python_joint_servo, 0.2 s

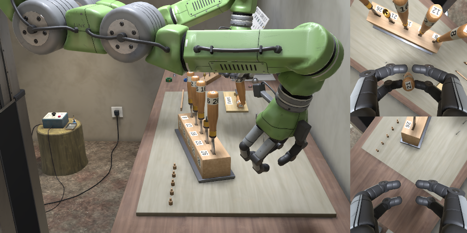R joints 14 37 38 17 142 137 81, 594 -268 142, -20 28 -94, 81 58 0, 27, tips 18 -22 131, 18 21 131, -18 21 130, -18 -22 131. L joints -6 14 54 46 113 165 61, 558 117 192, -11 -12 -99, -61 79 -3, 7, tips 18 13 128, 18 -10 126, -18 -18 130, -18 18 130. Torso joints 803. Base. Camera 472 -993 535, -7 92 -38, 100 6 -3
right.servo_j([0.244, 0.638, 0.665, 0.305, 2.477, 2.384, 1.417])
right.gripper.move(0.027)
right.move_thumb(0.018, -0.022, 0.131)
right.move_index(0.018, 0.021, 0.131)
right.move_middle(-0.018, 0.021, 0.130)
right.move_ring(-0.018, -0.022, 0.131)
left.servo_j([-0.099, 0.238, 0.938, 0.801, 1.971, 2.882, 1.071])
left.gripper.move(0.007)
left.move_thumb(0.018, 0.013, 0.128)
left.move_index(0.018, -0.010, 0.126)
left.move_middle(-0.018, -0.018, 0.130)
left.move_ring(-0.018, 0.018, 0.130)
torso.move(0.803)
base.move(0.000, 0.000, 0.000)

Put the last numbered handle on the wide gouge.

right.servo_j([0.244, 0.638, 0.665, 0.306, 2.478, 2.383, 1.417])
right.move_middle(-0.018, 0.022, 0.131)
left.servo_j([-0.098, 0.134, 1.044, 0.855, 2.046, 2.898, 1.439])
left.move_middle(-0.018, -0.008, 0.126)
left.move_ring(-0.018, 0.008, 0.126)
